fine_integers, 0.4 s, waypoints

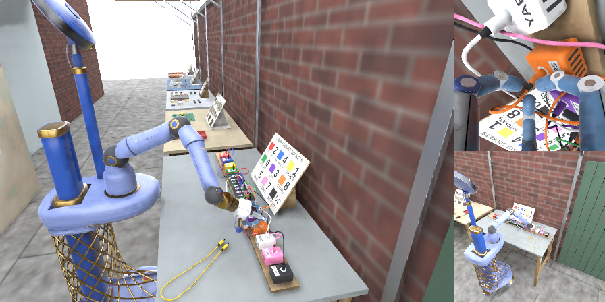R 654 -301 919, 79 6 -61, -33 88 -34, 19, tips 0 -18 133, 15 9 132, -15 8 132. Base. Camera 344 -1199 1618, 17 91 -38, 98 -19 -2
65441,-30140,91873,-5780,21644,-1966,1937,0,-1796,13251,1510,880,13238,-1547,845,13216,0,0,0

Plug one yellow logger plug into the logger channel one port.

65353,-30135,92171,-5781,21647,-1965,2517,0,-2077,13240,1798,1053,13245,-1739,1057,13216,-4,18,1
